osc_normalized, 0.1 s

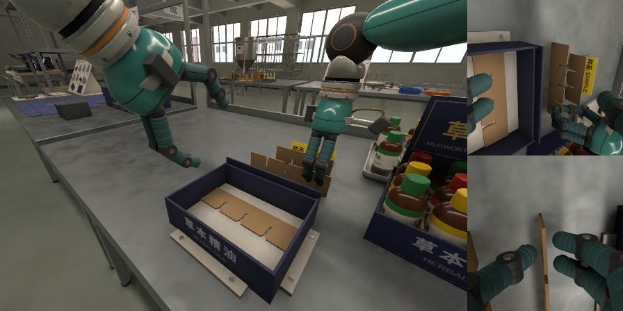R 535 -129 47, -8 5 -100, -84 54 9, 13, tips 0 -16 145, 12 14 146, -12 14 146. L 475 82 157, 57 -38 -73, 61 -40 68, 91, tips 0 54 146, 12 -53 147, -12 -53 147. Base. Head 6 27. Camera 199 9 252, 89 9 -45, 10 -100 0

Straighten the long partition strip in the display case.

[0.000, 0.000, 0.000, 0.000, 0.000, 0.000, 0.79, 0.000, 0.000, 0.000, 0.000, 0.000, 0.000, 0.000, 0.000, 0.000, 0.000, 0.000, 0.000, 0.000, 0.000, 0.000, -0.44, 0.000, 0.000, 0.000, 0.000, 0.000, 0.000, 0.000, 0.000, 0.000, 0.000, 0.000, 0.000, 0.000, 0.000]
